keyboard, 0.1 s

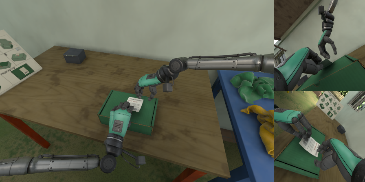R 37 430 387, -3 100 1, -94 -3 34, 30, tips 15 25 124, 21 69 125, 4 70 126, -12 70 121, -27 72 109. L -27 439 324, 21 47 86, -10 88 -46, 0, tips 15 -41 124, 21 -52 125, 3 -53 124, -12 -51 121, -27 -50 109. Base. Head 0 40. Camera 1332, 0 71 70, 100 0 0

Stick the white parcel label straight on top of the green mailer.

R> a9 f4 w3 L> f1
